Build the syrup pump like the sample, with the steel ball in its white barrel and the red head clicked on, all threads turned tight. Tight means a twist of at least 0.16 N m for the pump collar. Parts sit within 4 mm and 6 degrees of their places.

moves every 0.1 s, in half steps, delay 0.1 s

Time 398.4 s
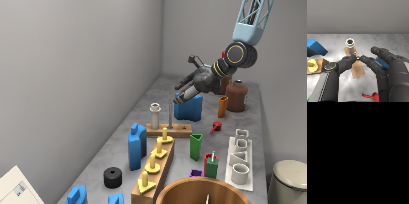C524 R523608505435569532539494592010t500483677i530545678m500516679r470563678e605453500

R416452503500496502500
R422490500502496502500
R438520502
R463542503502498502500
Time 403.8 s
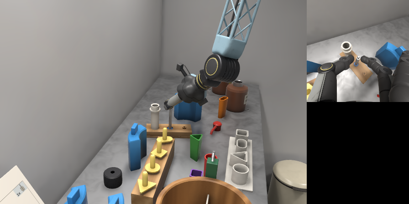C524 R517618504451570553569495572015t500478675i530622660m500516676r470622660e589461484

R500506500t500496502i500505496m500509503
Ri500505496m500505501r500504496
Ri500504496
Ri500502498
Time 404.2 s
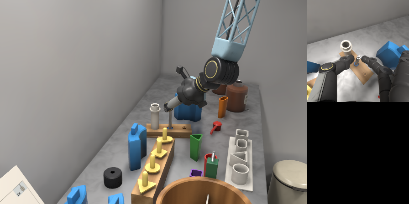C524 R517619505451570553569495572020t500477676i530623659m500521678r470622660e588462484

Rt500502500m500499500r500503497
Rt500506500i500502498m500496501
hold
Rt500506500m500495500
Rt500506500m500494500
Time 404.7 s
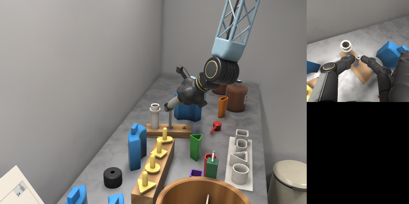C524 R517619505451570553569495572013t500481676i530622660m500518679r470621660e588462484

Rt500506500m500494500
Rt500501499m500498499
Rt500510495i500501499m500483492r500502498
Rt500520489i500498502m500468482r500498501
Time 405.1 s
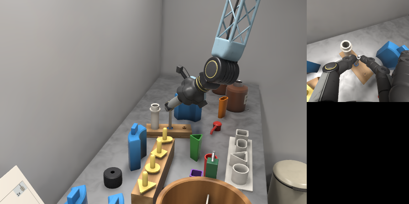C524 R517619505451570553569495572008t500484677i530621660m500516679r470621660e588462484

Rt500527485i500494505m500459475r500495504
Ri500492506m500460476r500493505
Ri500491506r500495504
Ri500493505r500497502
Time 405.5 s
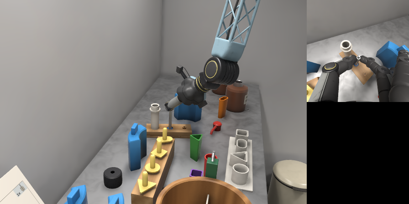C524 R517619505451570553569495572004t500486675i530614666m500514677r470611668e588462484

Rt500525487i500492505r500499500
Ri500492505
R500496500
R500480500i500494503r500504498
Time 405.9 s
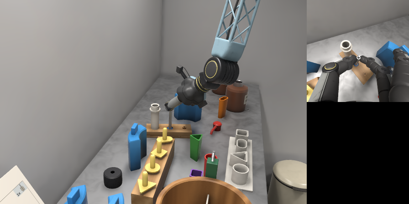C524 R517619505451570553569495572004t500486675i530605672m500514677r470604673e588462484

R500458498
R500434498500498500500i500496502
R498420500500496500500i500496502
R489406502500492500500i500496502r500499500
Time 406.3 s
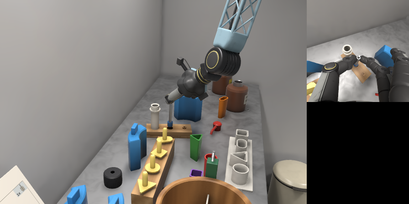C524 R517612504451569552569495572004t500486675i530600674m500514677r470607671e592456482

R479400502500490500500
R469404502500490500500i500497501r500497501
R463416501500490500500r500495503
R457432501500490500500r500494503
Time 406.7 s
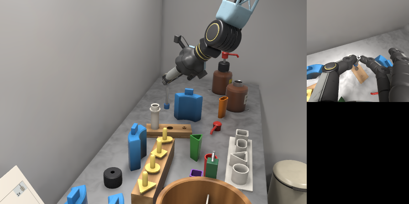C524 R512591505447569549564495577004t500486675i530596676m500514677r470605671e603441476

R457450501500492500500i500499500r500494503
R461480502500494500500
R471508502500496500500r500496502
R483520503
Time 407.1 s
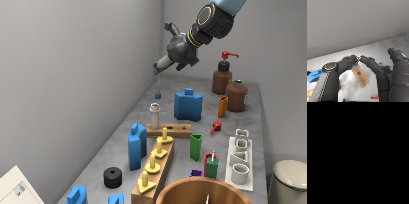C524 R504583505445569546560495580004t500486675i530594676m500514677r470599675e606437473

R494518501500498500500
R498508500
R500504500
hold
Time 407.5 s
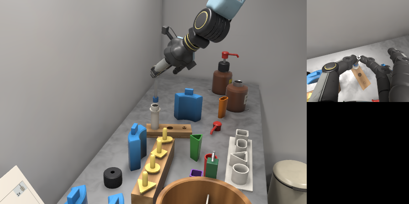C524 R502586505444569545559494581004t500486675i530594676m500514677r470596676e604440474

hold
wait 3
R498506500
R498512500502500500500
R498514500
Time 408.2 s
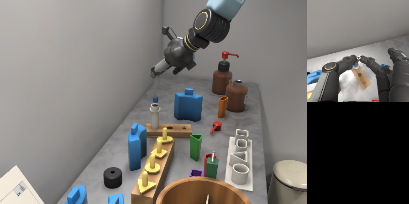C524 R503586505444569545559495581004t500486675i530594676m500514677r470596676e603440474

R498510500502500498500
R500508500
R500510498
R500514498
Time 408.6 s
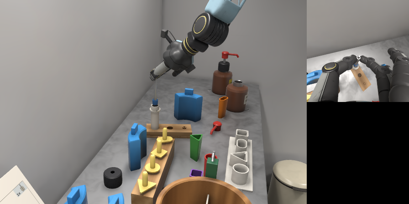C524 R502589505445569546559493581004t500486675i530594676m500514677r470596676e601442475

R500512500
R500508500
hold
hold
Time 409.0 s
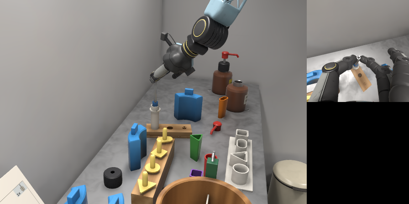C524 R502591505444569546559493581004t500486675i530594676m500514677r470596676e600443475

R500510500
R500518500
R500526500
R502532500
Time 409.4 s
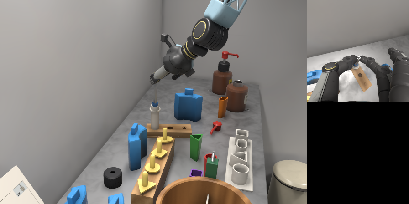C524 R502592505444569546559493581004t500486675i530594676m500514677r470596676e599444476

R502540500
R502546500
R500548502
R500548502
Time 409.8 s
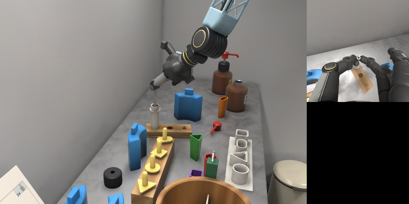C524 R502599505444569546559493581004t500486675i530594676m500514677r470596676e596448478

R500546500
R502544500
R500538500
R500536500
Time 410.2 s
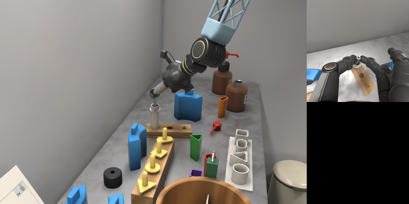C524 R502607505444569547559493581004t500486675i530594676m500514677r470596676e592454481

R500532500
R500528500
R500524500
R500522500
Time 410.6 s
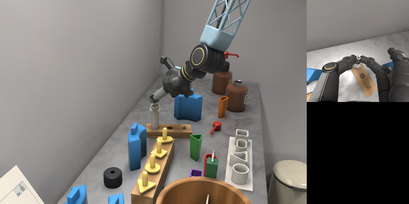C524 R502611505444569546559493581004t500486675i530594676m500514677r470596676e590458483

R502518500
R502514500
R502512498
R500512498
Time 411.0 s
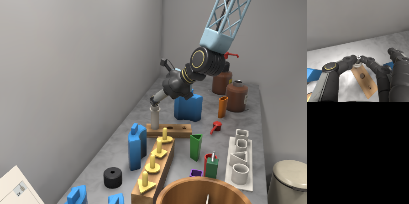C524 R502613505444569547559493581004t500486675i530594676m500514677r470596676e589460483

hold
hold
R500500500500500500500
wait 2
R500502500
hold
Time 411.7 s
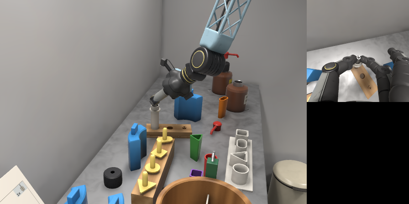C524 R502613505444569547559493581004t500486675i530594676m500514677r470596676e589460483

R500500500
Rm500459475r500499500
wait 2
Rt500520491m500466482r500499500
R500506500t500508497m500486495r500500501
R500512498t500499500m500500501r500501500
R500514498m500501500
Rt500499500
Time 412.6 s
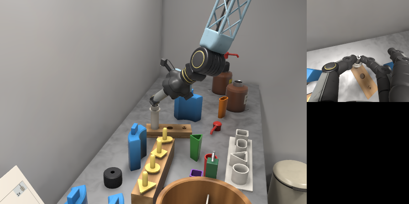C524 R502613505444568547559493581006t500485675i530594676m500515678r470596676e589460483

Rm500500499
Rt500497499m500502499
Rt500492500i500509496m500506500r500508496
Rt500488500i500519490m500510500r500516491
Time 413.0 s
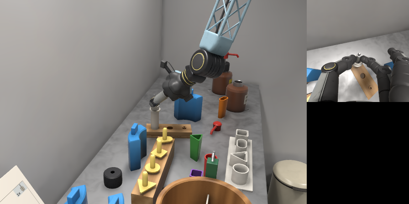C524 R502615505444569547559493581009t500484675i530594676m500517678r470596676e588461484

Rt500487501i500520489m500512500r500517490
Rt500487501i500518488m500512500r500516490
Ri500513490m500508500r500513490
Ri500509492r500511491
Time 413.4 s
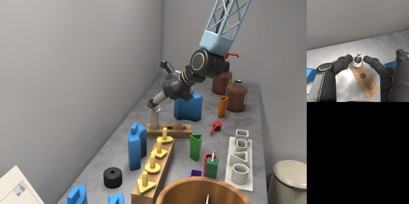C524 R502615505444569547559493581034t500471676i530614665m500528678r470613667e588461484

Ri500506495
hold
Rr500502498
hold
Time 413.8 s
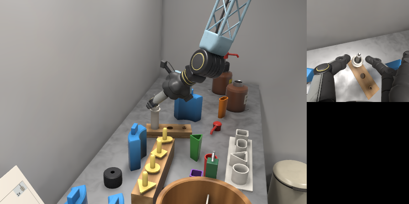C524 R502615505444569547559493581043t500466676i530625657m500533678r470624658e588461484

Rr500501499
R500502500
R500506500
R502508500502498502500
R502510500501498504500
R502510500501500504500
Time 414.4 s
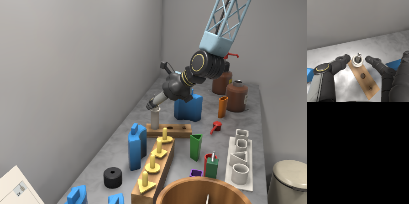C524 R502615505444569547559493581043t500466676i530624657m500533678r470624657e588462484

R500512500501500504500
R500512498503500505500
R502512500501500504500
R502510500501500504500
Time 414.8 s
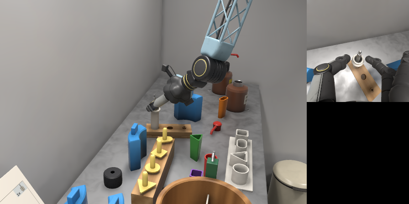C524 R502618505442566547559494581043t500466676i530624657m500533678r470624657e586465486

R502506502
R502506500502500502500
hold
hold
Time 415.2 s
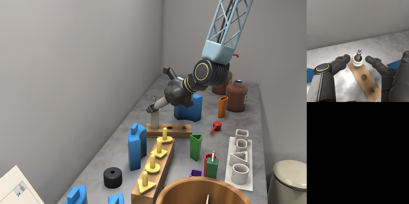C524 R502619505440565548559495581043t500466676i530624657m500533678r470624657e586467487

hold
Rt500502500m500499500
Rt500505500m500495500
hold
Rt500505500m500495500
Rt500505500m500495500
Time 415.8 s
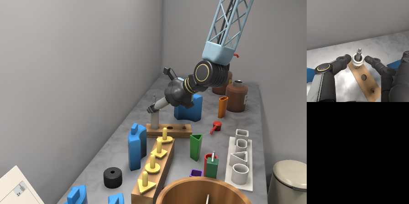C524 R503619505440564548559495581037t500469676i530624657m500529678r470624657e586468487

Rt500505500m500495500
Rt500505500m500495500
Rt500501500m500499500
Rt500506498i500499501m500489497r500497502
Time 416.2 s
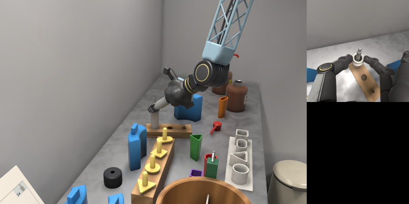C524 R503619505440564548559495581029t500474676i530624657m500526678r470624657e586468487

Rt500513495i500495504m500478492r500493506
Rt500519492i500492507m500471487r500493506
Rt500517494i500492506m500475490r500492506
Rt500512496i500492506m500482494r500492506
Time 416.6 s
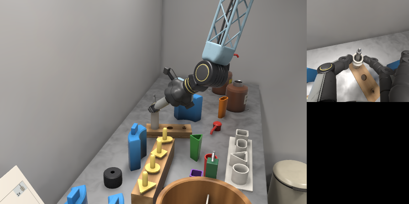C524 R503619505440564548559495581026t500475676i530622660m500524678r470620660e586468487

Rt500508498i500492506m500487496r500492506
Ri500492505r500492505
R500498500i500492505r500492505
R500480500t500509497i500492505r500492505
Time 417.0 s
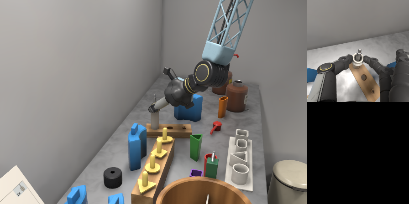C524 R503619505440564548559495581026t500474676i530611668m500524678r470610668e586468487

R502458500i500492505r500492505
R505432507500502500500t500510497i500493504m500485495r500492504
R511418517500504500500i500496502r500494503
R521414537500506500500t500512496m500482494r500495502
